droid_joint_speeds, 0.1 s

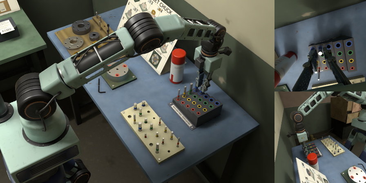R joints 13 63 22 60 -22 60 9, 680 -24 75, 1 1 -100, 0 -100 -1, 22. Torso joints 399. Base. Camera -52 -704 1080, 35 58 -74, 85 -52 -1

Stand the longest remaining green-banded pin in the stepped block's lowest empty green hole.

[0.00, -0.03, 0.00, 0.01, 0.01, 0.02, 0.00, 0.83, 0.001, 0.000, 0.000, 0.00]
